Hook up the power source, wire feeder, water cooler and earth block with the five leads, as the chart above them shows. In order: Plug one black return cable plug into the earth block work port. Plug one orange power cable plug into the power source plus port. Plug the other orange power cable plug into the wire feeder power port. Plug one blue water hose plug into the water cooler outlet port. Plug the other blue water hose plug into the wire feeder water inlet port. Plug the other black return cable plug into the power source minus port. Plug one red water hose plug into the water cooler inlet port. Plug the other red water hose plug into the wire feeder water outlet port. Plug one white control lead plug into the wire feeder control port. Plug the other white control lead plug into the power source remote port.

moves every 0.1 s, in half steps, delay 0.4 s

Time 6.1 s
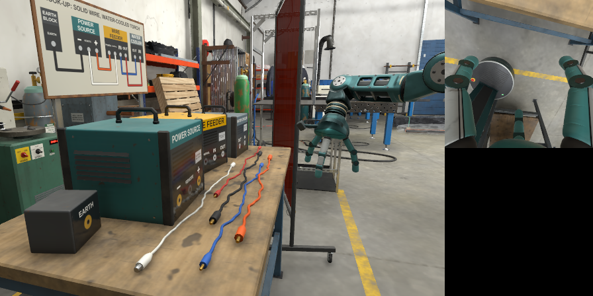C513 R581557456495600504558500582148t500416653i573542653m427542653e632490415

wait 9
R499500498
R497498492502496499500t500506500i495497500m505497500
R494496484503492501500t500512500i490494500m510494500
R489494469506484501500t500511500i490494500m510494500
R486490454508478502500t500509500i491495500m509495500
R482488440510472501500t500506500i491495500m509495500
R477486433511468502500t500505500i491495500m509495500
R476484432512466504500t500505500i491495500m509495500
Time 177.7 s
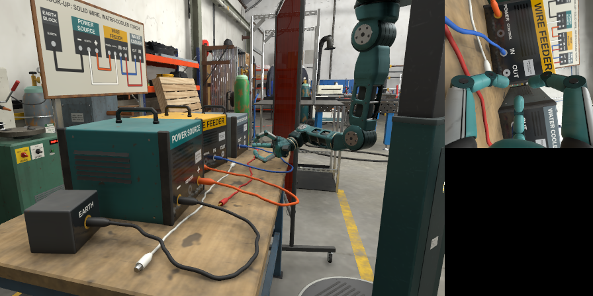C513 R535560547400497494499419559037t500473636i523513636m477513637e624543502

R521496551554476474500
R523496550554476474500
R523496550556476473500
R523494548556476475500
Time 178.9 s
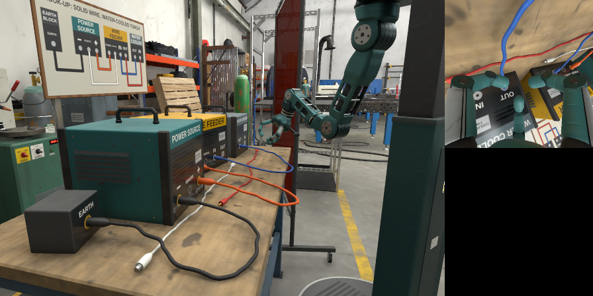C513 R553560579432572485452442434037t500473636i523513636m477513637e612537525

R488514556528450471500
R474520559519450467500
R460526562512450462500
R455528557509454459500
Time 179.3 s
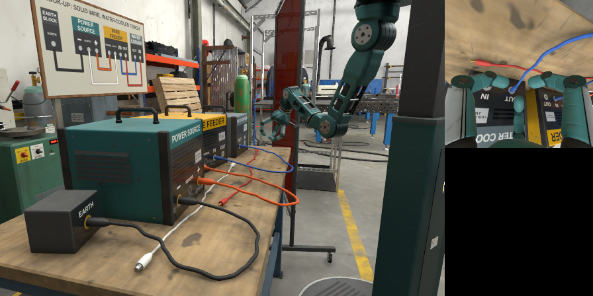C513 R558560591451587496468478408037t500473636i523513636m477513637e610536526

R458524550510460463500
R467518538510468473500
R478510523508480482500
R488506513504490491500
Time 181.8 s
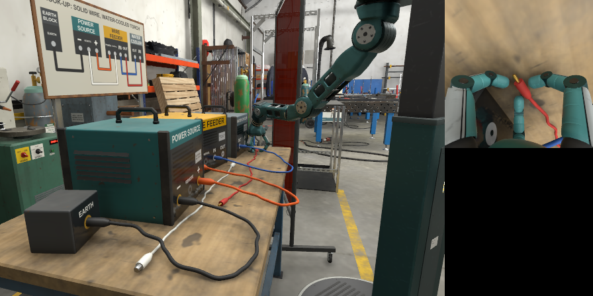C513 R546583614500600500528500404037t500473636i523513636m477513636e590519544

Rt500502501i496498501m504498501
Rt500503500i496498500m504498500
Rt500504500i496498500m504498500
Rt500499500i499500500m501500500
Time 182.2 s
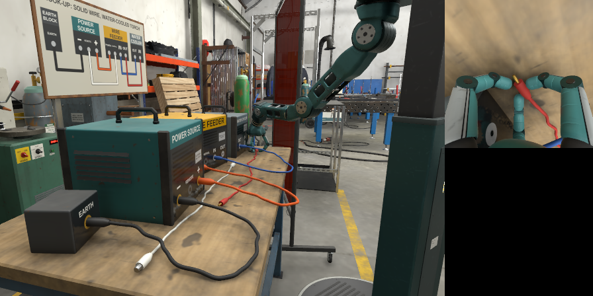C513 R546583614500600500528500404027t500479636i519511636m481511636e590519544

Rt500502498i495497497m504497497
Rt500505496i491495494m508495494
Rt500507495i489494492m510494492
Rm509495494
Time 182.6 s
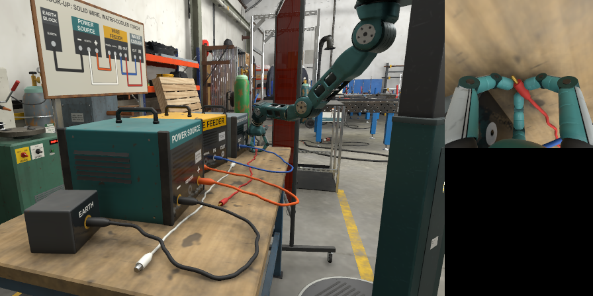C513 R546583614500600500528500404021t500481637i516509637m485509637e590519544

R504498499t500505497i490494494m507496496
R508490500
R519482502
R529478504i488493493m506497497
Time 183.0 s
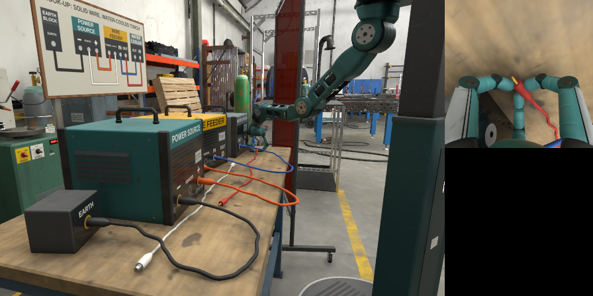C513 R546583614500600500528500404017t500482634i516509635m487507634e591519544

R542482505
R550492505
R546506506
R536516506
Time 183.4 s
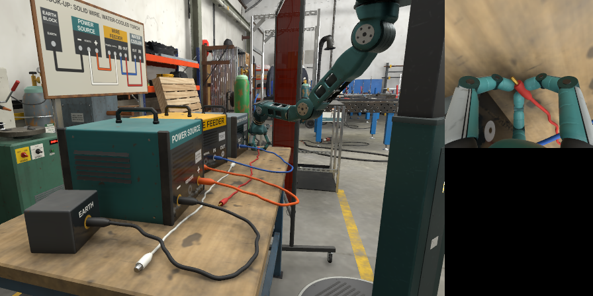C513 R549581614500600500528500404017t500483634i516509636m488507634e592520544

R523516503i488492491m506497496
R512514499t500503499i491494494m505498498
R502508500t500501499i497498498m502499499
Rt500499500i500500501m499500500
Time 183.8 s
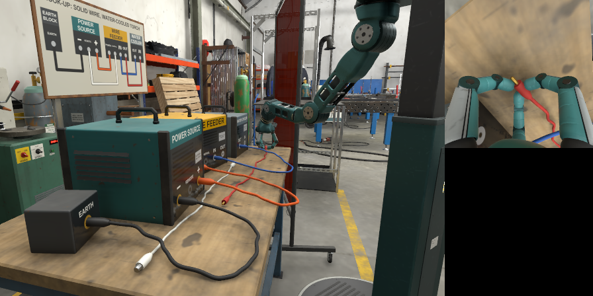C513 R559580615500600500528500404017t500483634i516509636m488507634e598524542

Rt500499500i501500500
R500500500t500498500i501501500m498501500
Rt500497500i501501499m498501500
Rt500494500i504502499m493504500
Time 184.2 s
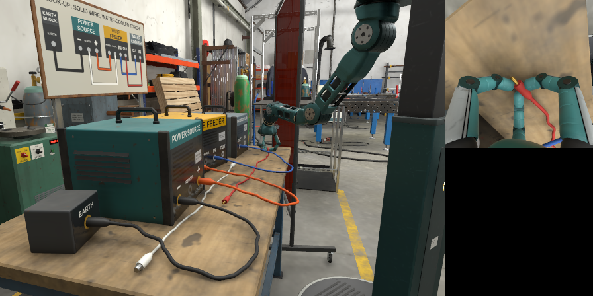C513 R561583615500600500528500404018t500482635i517510636m488507635e600525542

Rt500495501i505503499m491505501
Rt500496501i504502500m493504501
Rt500498501i502501500
Rm499501501
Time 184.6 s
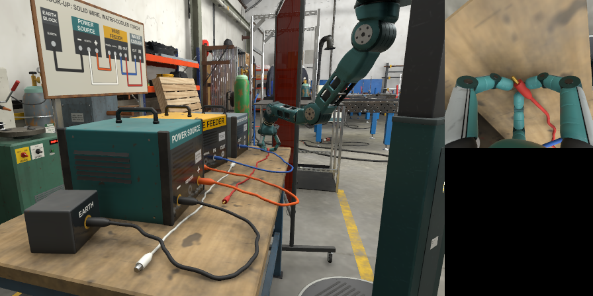C513 R561583615500600500528500404023t500480635i519511637m485508635e600525542

hold
hold
hold
R500490500t500501500i499500500m501499500
R500480500500502502500t500504499i496497498m505497498
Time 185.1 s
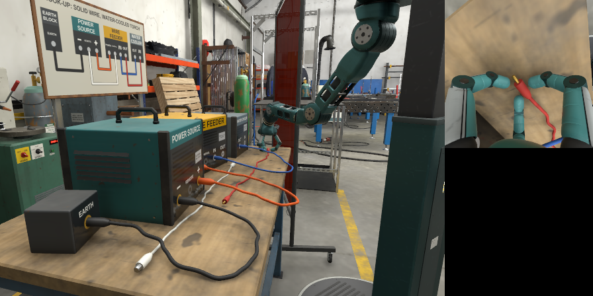C513 R561583615500600500528500404035t500474636i523513636m478513636e600525542

R502470500497508507500t500501500i499499500m501499500
R502462500493514514500t500504499i495497498m505497498
R502454502491524523500t500500501i500500501m499500501
R504452499490532531500t500502499i497498499m503498499
R505458497490540537500t500499501i502501501m498501501
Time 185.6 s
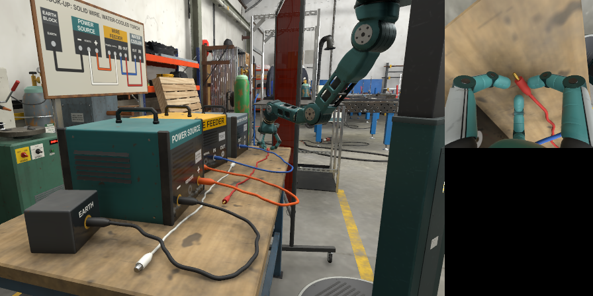C513 R561580615499600500527500404031t500476636i521512635m480512636e600525542

R505462497491546543500i501501501
R505466495491550543500
R503468495490552539500
R501474496485552532500
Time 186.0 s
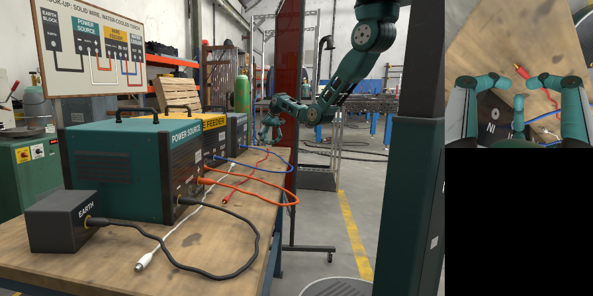C513 R561571615483598496511498401027t500478636i519511635m481511636e603526542

R501482496475552526500
R502490498464550522500
R502496500458546522500
R502500498455540526500
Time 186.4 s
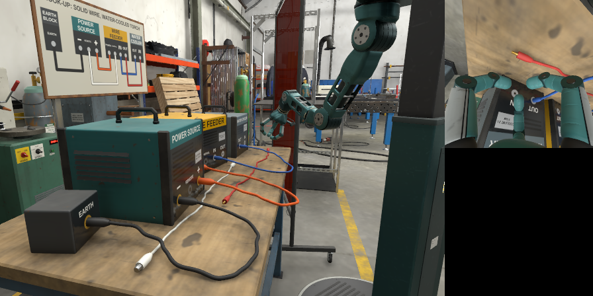C513 R561562614450586504471487405030t500477636i520512636m480512636e609530538

R502502498457538530500
R502500498461536527500
R501500496462534523500
R501502496460532515500
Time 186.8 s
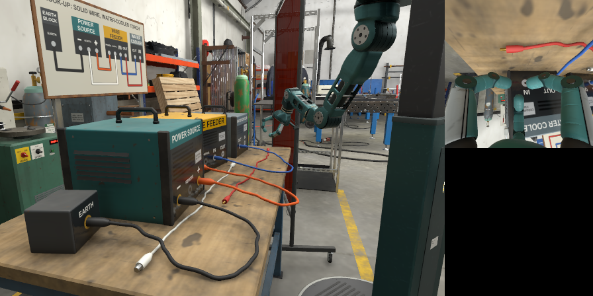C513 R561560614438578503447461425030t500477636i520512636m480512636e610529540

R501502496455530510500
R502500498451530511500
R502502498446532516500
R501502496447534522500
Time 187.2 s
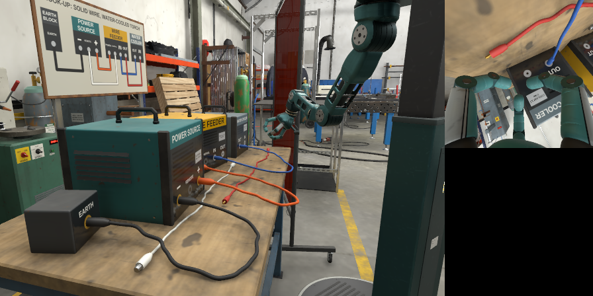C513 R561560613422563501441428463030t500477636i520512636m480512636e613528544

R501502496450536525500
R501502496452538525500
R501500494453540521500
R501500494452542513500
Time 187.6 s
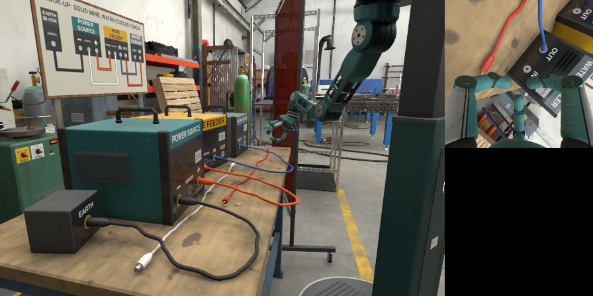C513 R561560612416554498446416507030t500477636i520512636m480512636e614524550

R501500494449542509500
R501500494451542511500
R501502494453544510500
R499500494457548508500
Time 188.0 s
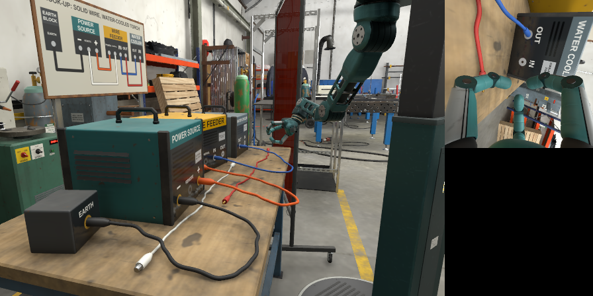C513 R561560611409540508469419551030t500477636i520512636m480512636e618524550

R499500494460552505500
R498500492465554500500
R496498493466556493500
R496498493466558493500
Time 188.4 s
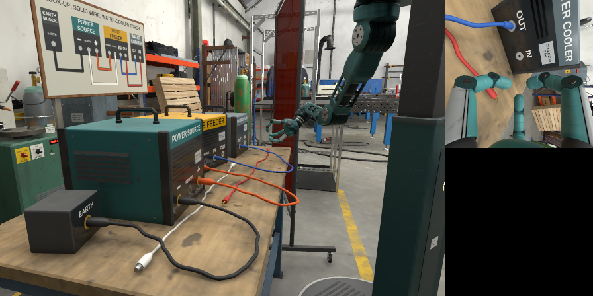C513 R561560610411539524497443582030t500477636i520512636m480512636e620527546

R497500495466556493500
R499504494470556494500
R497508495474556493500
R497514495481558490500
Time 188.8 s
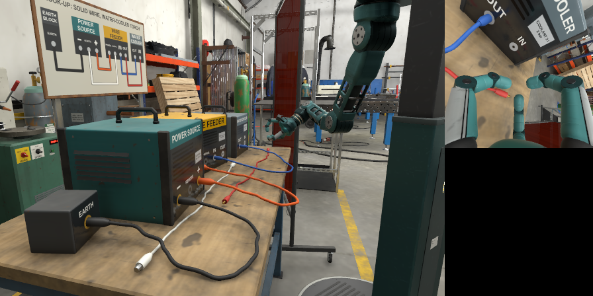C513 R560560609427551546533466588030t500477636i520512636m480512636e620534535

R495520495486560485500
R495526495487560480500
R495528495489560478500
R495522497489554480500
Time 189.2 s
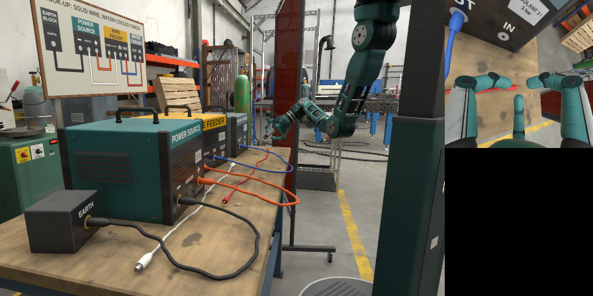C513 R561561609454565560567481572030t500477636i520512636m480512636e618537527

R495518497488544484500
R498514498492532490500
R500508498495520495500
R500504498497510497500
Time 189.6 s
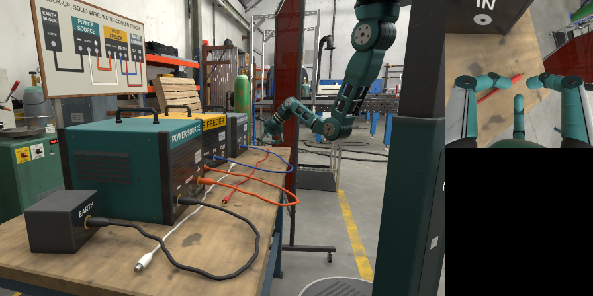C513 R560567608493575566589474539030t500477636i520512636m480512636e613538522

R500502500
hold
hold
hold
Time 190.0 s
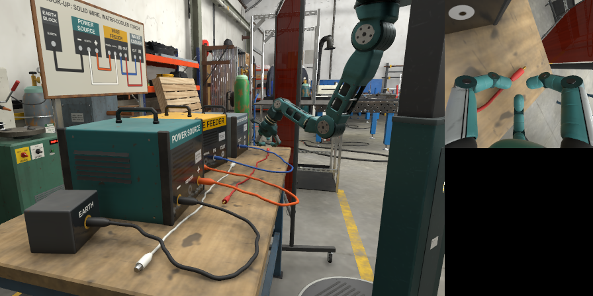C513 R561570607512579561593470521030t500477636i520512636m480512636e607536524

R503506512
R505516523
R507526531500498500500
R507534531
R506536525500498500500
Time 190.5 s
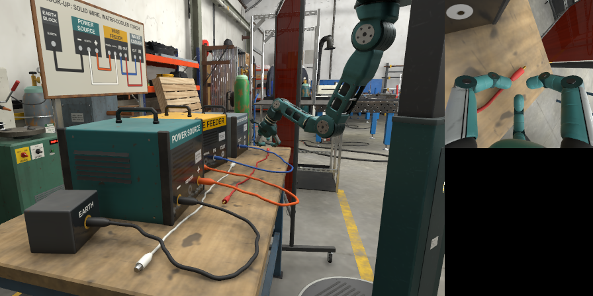C513 R561570607513579560593469520030t500477636i520512636m480512636e607536524

R503534516
R501524506
R500514502
R502512500
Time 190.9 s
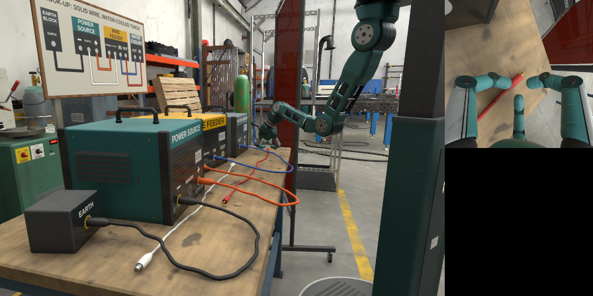C513 R562575613513579560593469521030t500477636i520512636m480512636e606535528

Rt500503500i498499500m502499500
Rt500505500i496498500m503498500
Rm503498501
Rt500504500i496498500m503498501
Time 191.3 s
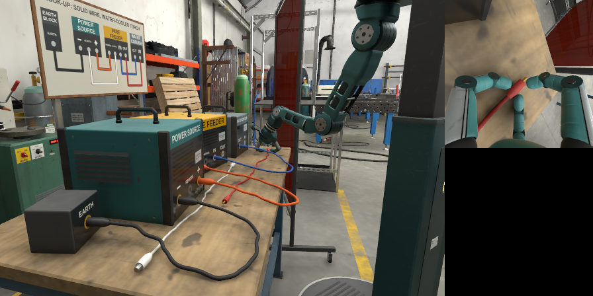C513 R562580616512578561593469521029t500477636i520512636m480512636e606534529

Rt500503501i496498500m503498501
R500510500t500503501i496498500m503498501
Rt500498500i496498500m503498500
Rt500498500i496498500m499501500
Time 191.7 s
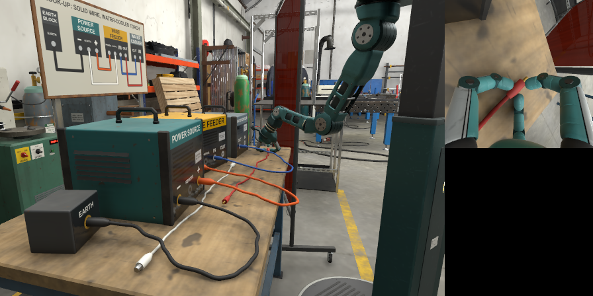C513 R562580616512579560593469522023t500482636i517510636m482510635e606534529

Ri496498500
Rt500504499i497498498m503498498
Rt500505498i496498497m505497498
R502504498t500504498
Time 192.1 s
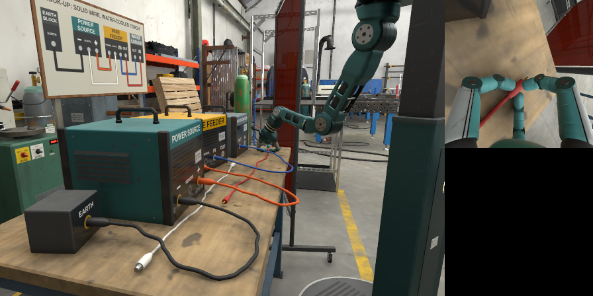C513 R562580615513579560593469522016t500484637i513508636m485509636e606534529

R500496500
R500480500t500504498m505497497
R500462500t500504497m506496496
R502456500t500505497i498499500m507496495
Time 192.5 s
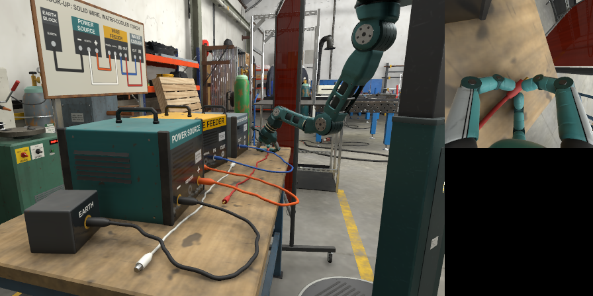C513 R562580616512579561593469521015t500484636i512507636m485509636e606534529

R500458500t500506496m508495494
R500468500m508495494
R500480500m508495494
hold
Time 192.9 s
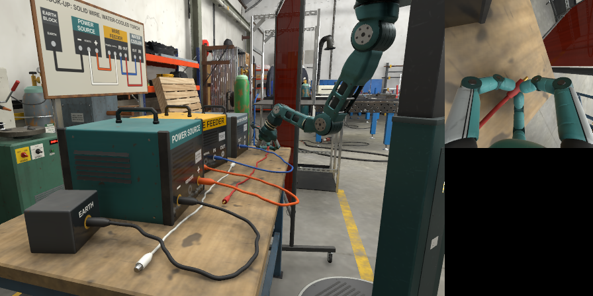C513 R562576616512579560593469522013t500484636i509505634m485509636e606534529

R500498500
hold
Rm508494493
hold
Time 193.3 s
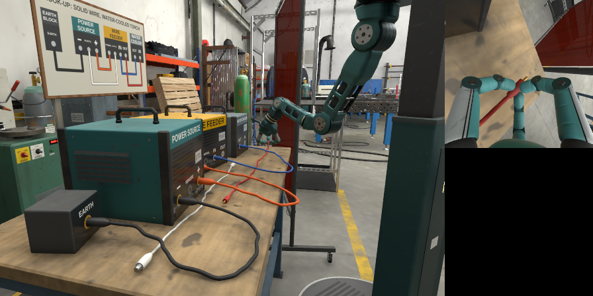C513 R562569615512579561593469522012t500484637i509505634m485509636e606534530

hold
R502496510t500506495m508494493
R505492521i499500501m508494493
R509486539500498500500m508493493
R511480557500496500500i500500501m508493493
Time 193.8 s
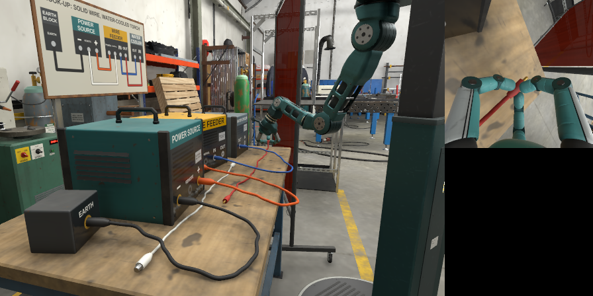C513 R562569615512579561593469521012t500484637i509505634m485509636e606534530

R514474571m508493493
R515468579498496500500m508493493
R515460577498494500500t500507495m509493492
R515450568498492500500i498499500m510492491
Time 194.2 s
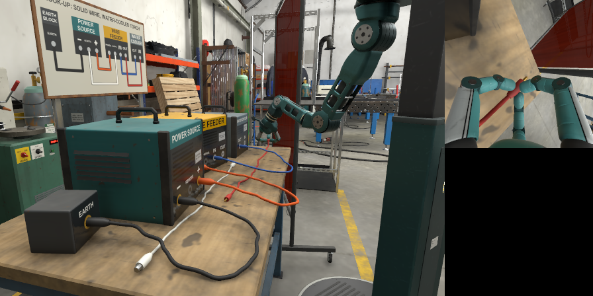C513 R563567620512578561592469522012t500484636i509505634m485509636e605532534

R511438557498490502500i499500501m509492492
R509430549498488500500t500506495i500500501m509493492
R508424545498486500500m509492492
R506420544496486501500m509492492
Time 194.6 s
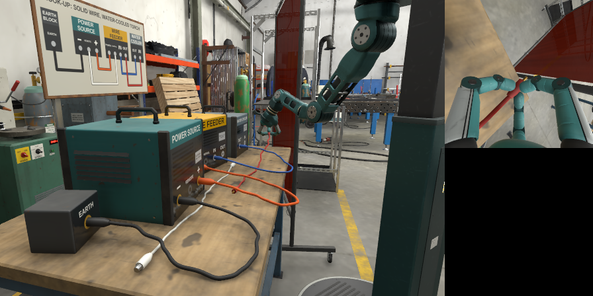C513 R566560636510579560592469525012t500484636i509505635m485509636e604523547

R505420542496486501500m509492492
R507420539498486500500m509492492
R506430529500484500500m509492492
R506446517502482500500m509492492
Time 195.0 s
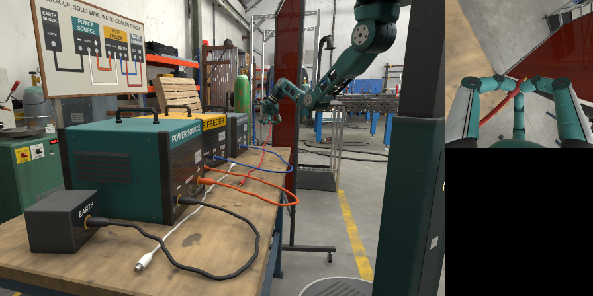C513 R568546648504580560589470534013t500484636i509505635m485509636e604511559

R505474493506480501500m509492492
R505500468513476501500m509492492
R506528443519474504500t500507495m509492491
R505544429522472505500t500508494i499499500m510491490
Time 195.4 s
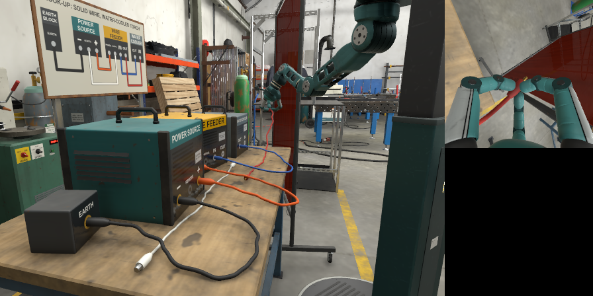C513 R570529656497581559585471544013t500484636i509505635m485509636e604497570

R506550423522472505500i497498499m511490489
R505550421522472507500t500509494m512490489
R506552423521472510500m512490489
R503550428518470508500t500509493m511490489
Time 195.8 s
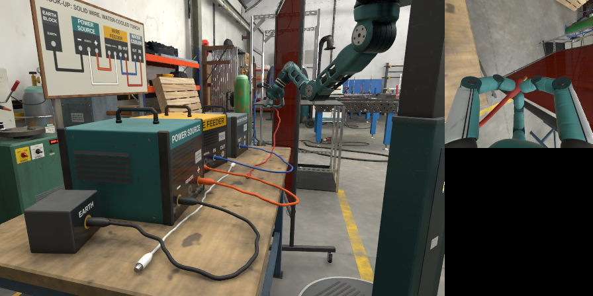C513 R570528651485575565576467555013t500484636i509505635m485509636e608506565

R492544436515468505500m511490489
R479540443511468502500m511490489
R467536454507466496500m511490489
R455532463505464493500m511490489
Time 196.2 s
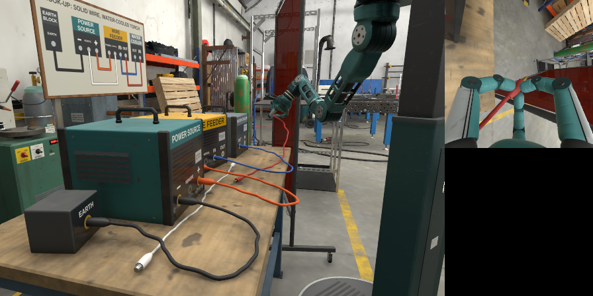C513 R571538634467562571565461565013t500484636i509505635m485509636e615526547

R450528468502464489500m511490489
R448526468501464487500m511490489
R448526468504464489500i498499499m511490489
R448526470504466489500m511490489
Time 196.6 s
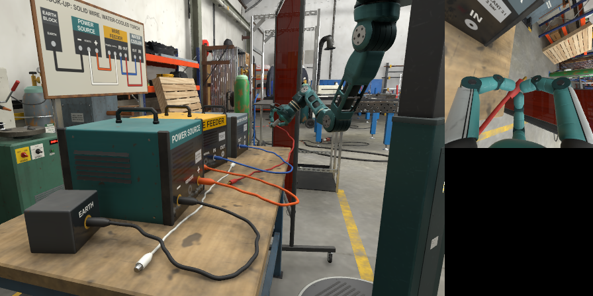C513 R566547621449555566548455575013t500484636i509505635m485509636e618533536

R451528472504468489500m511490489
R454532475504472491500i498499500m511490489
R460540486503480495500t500506495i500500501m508492492
R468546495502486498500m508492492
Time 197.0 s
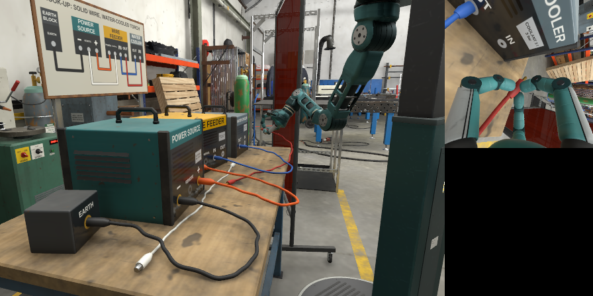C513 R555553614437558552523450583013t500484636i509505635m485509636e614531538

R477546499502494498500t500507495m509492492
R484540503t500508494i499499499m510491490
R491530504t500509494i497498499m511490490
R494518501500500500500i497498498m512490489
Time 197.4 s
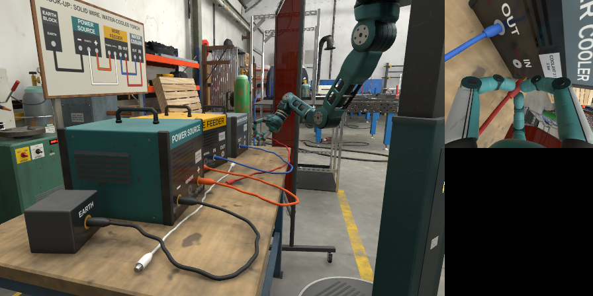C513 R544561608431560540502446584013t500484636i509505636m485509636e609529540

R498508500t500508495i499499500m510491491
R500502500t500506496i501500500m508492493
R500500500t500507495m508492493
Rm509492492
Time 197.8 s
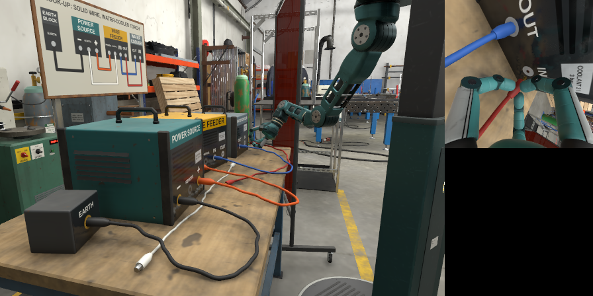C513 R540570609430561538499446584013t500484636i509505636m485509636e607528541

Rm509492492
Rm509492492
Rm509492492
R496498501m509492492
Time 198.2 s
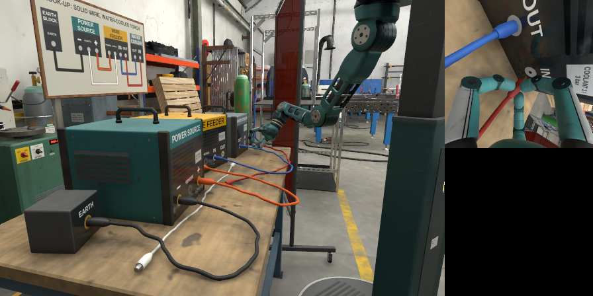C513 R540571609430561538499446584013t500484636i510506636m485509636e607528541

R490496502m509492492
R488496503m509492492
R488496503m509492492
R491498504m509492492
